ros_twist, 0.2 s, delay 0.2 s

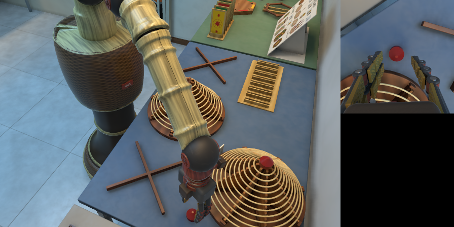R 794 -187 73, 0 0 -100, -100 6 0, 56. Base. Camera 987 -455 825, -50 46 -73, 67 74 0

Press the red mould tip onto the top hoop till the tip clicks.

twist: {linear: {x: 0.006, y: 0.006, z: -0.079}, angular: {x: 0.00, y: 0.00, z: 0.00}}
gripper: {position: 0.056}
cmd_vel: {linear: {x: 0.000, y: 0.000}, angular: {z: 0.00}}
